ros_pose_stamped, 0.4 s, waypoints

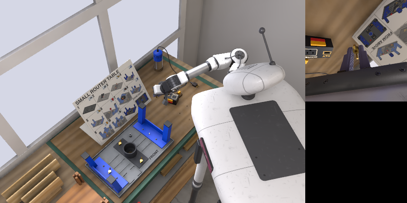R 589 284 126, 42 33 -84, -12 94 31, 14. Base. Camera -457 456 1392, 62 -9 -78, -19 -98 -4
pose: {position: {x: 0.5892, y: 0.2841, z: 0.1260}, orientation: {x: -0.021, y: 0.960, z: 0.169, w: 0.222}}
gripper: {position: 0.0137}
base: {forward: 0.0000, left: 0.0000, turn_left: 0.000}

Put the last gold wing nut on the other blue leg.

pose: {position: {x: 0.4499, y: 0.3441, z: 0.1204}, orientation: {x: -0.041, y: 0.990, z: 0.112, w: 0.077}}
gripper: {position: 0.0000}
